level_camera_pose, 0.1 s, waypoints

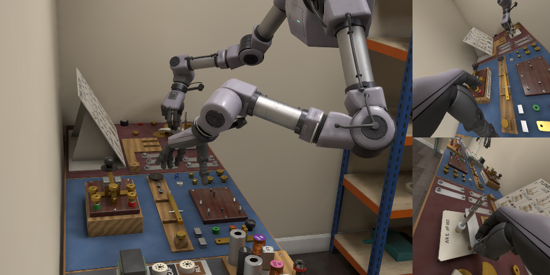R -91 658 1923, -1 100 -3, -35 -3 -93, 7, tips 15 35 124, 21 57 126, 5 56 125, -12 42 56, -28 40 50. L -19 510 1151, -4 100 4, 67 5 -74, 96, tips 15 12 123, 26 -105 124, 5 -106 125, -16 -106 122, -40 -102 103. Base. Camera 721, 2 34 94, 100 -5 0
R477664731499600497465497407007t500500500i500500500m500500500r500500500l500500500 L495627538496600504567505426096t500500500i500500500m500500500r500500500l500500500 B500500500

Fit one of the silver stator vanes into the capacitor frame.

R477666731500600499464499407000t501511497i499492497m500497499r500499501l501499502 L495628538497600504568505427096
